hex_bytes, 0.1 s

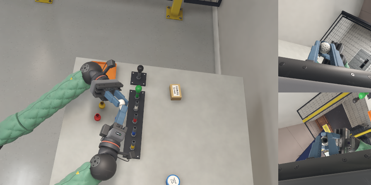R 55 1077 582, 28 -8 96, -27 95 15, 17. L 47 1070 608, 55 -32 -77, -81 -43 -39, 27. Camera 1350, 9 85 52, 99 -10 0

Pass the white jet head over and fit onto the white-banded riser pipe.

80080080080080080094D800800800800800800FFC
